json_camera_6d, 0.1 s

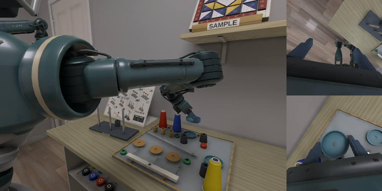R 258 113 714, 67 70 23, 10 23 -97, 73. L -581 -194 827, 1 98 22, 98 3 -19, 110. Base. Camera 1217, -1 -98 -22
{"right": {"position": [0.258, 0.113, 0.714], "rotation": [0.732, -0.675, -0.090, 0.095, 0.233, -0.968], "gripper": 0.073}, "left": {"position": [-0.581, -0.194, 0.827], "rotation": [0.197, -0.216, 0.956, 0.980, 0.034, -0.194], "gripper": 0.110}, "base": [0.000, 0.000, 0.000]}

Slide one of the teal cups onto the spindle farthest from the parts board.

{"right": {"position": [0.206, 0.095, 0.723], "rotation": [0.728, -0.685, -0.023, 0.182, 0.225, -0.957], "gripper": 0.067}, "left": {"position": [-0.581, -0.194, 0.828], "rotation": [0.197, -0.216, 0.956, 0.980, 0.034, -0.194], "gripper": 0.110}, "base": [0.000, 0.000, 0.000]}
